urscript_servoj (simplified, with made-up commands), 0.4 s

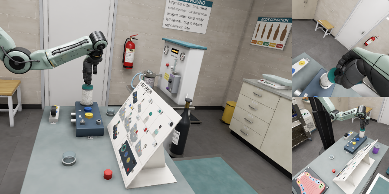R joints -37 36 81 41 -112 -75, 461 440 189, 0 1 -100, -63 78 0, 23, tips 19 35 148, 31 76 149, 8 77 150, -14 51 68. Torso joints 791. Base. Camera 1038 -528 524, -23 92 -33, 95 29 15
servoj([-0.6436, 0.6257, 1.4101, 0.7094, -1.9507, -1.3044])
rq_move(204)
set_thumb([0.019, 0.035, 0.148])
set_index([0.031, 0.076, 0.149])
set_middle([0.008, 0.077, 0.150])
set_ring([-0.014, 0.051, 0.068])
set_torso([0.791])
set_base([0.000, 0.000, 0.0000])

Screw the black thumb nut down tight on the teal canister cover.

servoj([-0.6406, 0.6205, 1.4020, 0.7155, -1.9425, -1.3116])
rq_move(237)
set_thumb([0.021, 0.057, 0.141])
set_index([0.029, 0.066, 0.146])
set_middle([0.007, 0.066, 0.145])
set_ring([-0.013, 0.051, 0.068])
set_base([0.000, 0.000, -0.0003])
